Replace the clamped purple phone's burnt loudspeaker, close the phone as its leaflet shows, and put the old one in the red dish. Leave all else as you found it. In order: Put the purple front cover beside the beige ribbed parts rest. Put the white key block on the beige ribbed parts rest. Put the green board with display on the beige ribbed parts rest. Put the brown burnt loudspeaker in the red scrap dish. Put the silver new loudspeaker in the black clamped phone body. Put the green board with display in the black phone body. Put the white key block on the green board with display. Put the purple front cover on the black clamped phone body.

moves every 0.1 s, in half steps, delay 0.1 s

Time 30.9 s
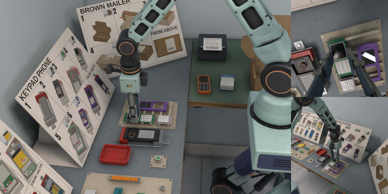C538 R480706496500600500513500599035e541573488

R500502500500500500505
hold
hold
hold
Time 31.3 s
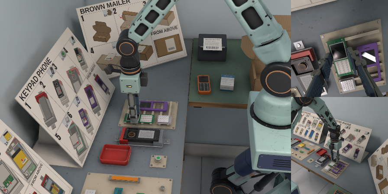C538 R480706496500600500513500599040e541573488

hold
R500488500
R502476496
R500464480
R496462459500500500482
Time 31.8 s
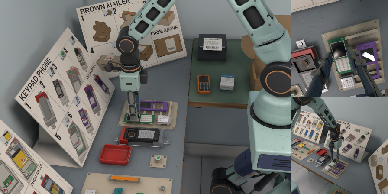C538 R480701495500600500513500599040e544570486

R493476436
R491492420
R490500422
R492502438
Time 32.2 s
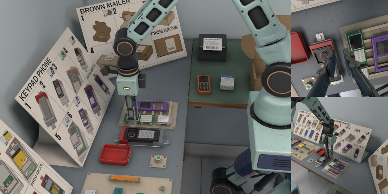C538 R478698480500600501513499599022e544569479

R496506455
R498510471
R497508486
R500506496
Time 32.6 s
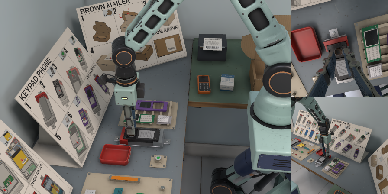C538 R478700473500600501513499599022e542569476

hold
hold
hold
R500504500
R500510500
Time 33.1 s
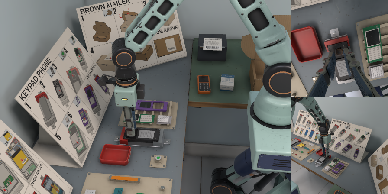C538 R478700472500600500513500599022e542569476

R500514500
R500512500
R500508500
R500506500
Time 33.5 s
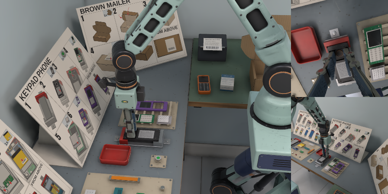C538 R478703472500600500513500599022e540570477

hold
R500502500
R500500500500500500490
hold
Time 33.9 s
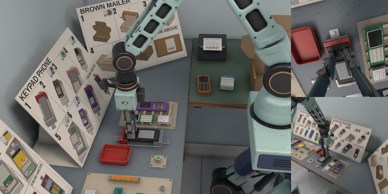C538 R478703472500600500513500599022e540570477

hold
hold
hold
R500500500500500500492
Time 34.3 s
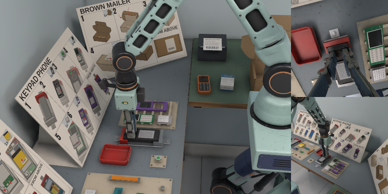C538 R478703472500600500513500599017e540570477

hold
hold
R500486500
R497474497
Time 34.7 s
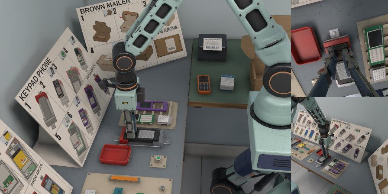C538 R478703472500600500513500599017e540570477

R485472478
R473480458e491504492
R462490442
R460496437
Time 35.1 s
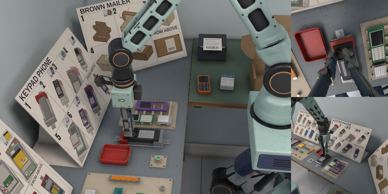C538 R474698466500600500513500599017e539570474

R463504440
R469510452
R479514469
R490516483
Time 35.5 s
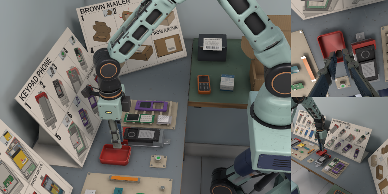C538 R467699454500600500513499599017e533574470

R497512492
R498508499
hold
R500500500
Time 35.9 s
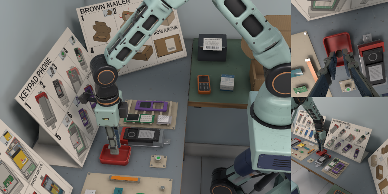C538 R466701453500600500513500599017e532575470

hold
hold
R500514500
R501528498
R501530498
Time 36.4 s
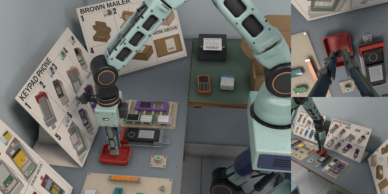C538 R466702453500600500513500599017e531575470

R500522500
R500514500
R500508500
R500504500
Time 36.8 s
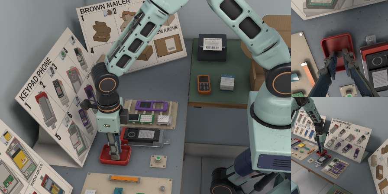C538 R466708453500600500513500599017e529578469

R500502500500500500510
R500502500500500500507
R500500500
hold
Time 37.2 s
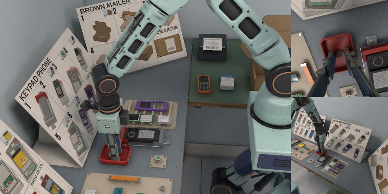C538 R466708453500600500513500599024e529578469

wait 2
R500478500
R505458498
R528452495
R557462490500500500504
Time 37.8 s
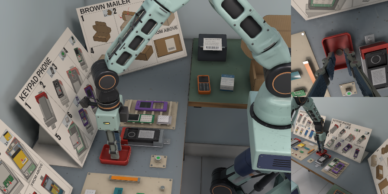C538 R466703452500600500513500599024e531576469

R579476484
R590492483
R590500484
R580502487
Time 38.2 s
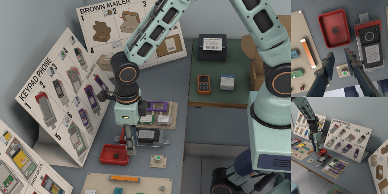C538 R482698450499600500513500599028e544567467

R568506488
R552512490
R534518493499500497500
R517520496
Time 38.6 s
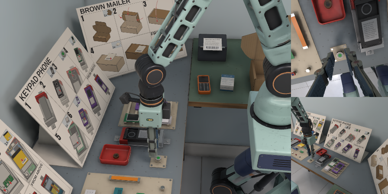C538 R498700447499600500513500599028e552562465

R507516499
hold
R500502500
hold
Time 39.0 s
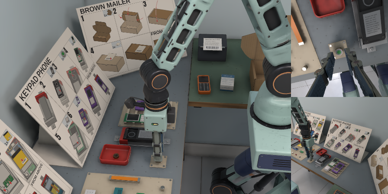C538 R499702447500600500513500599028e551563465

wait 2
R498508499
R498516499
R500516500
R503512499
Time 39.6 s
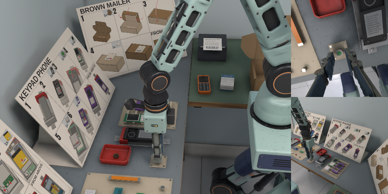C538 R499704447500600500513500599028e549564465

R501506498
hold
hold
R500500500500500500484
hold
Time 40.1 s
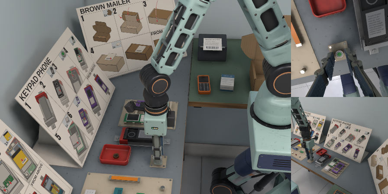C538 R499706447500600500513500599028e548564465

hold
hold
hold
hold
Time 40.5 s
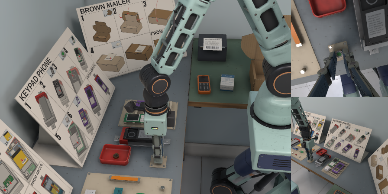C538 R499706447500600500513500599018e548564465

R500500500500500500492
hold
hold
hold
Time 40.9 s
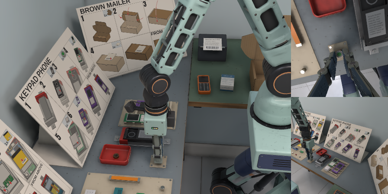C538 R499706447500600500513500599017e548564465

hold
R500486500
R498472504
R487462516
R472462534
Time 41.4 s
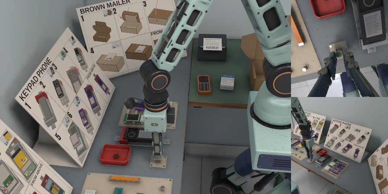C538 R499702447500600500513500599017e550563465

R454474556
R443492571
R440500574
R445502568
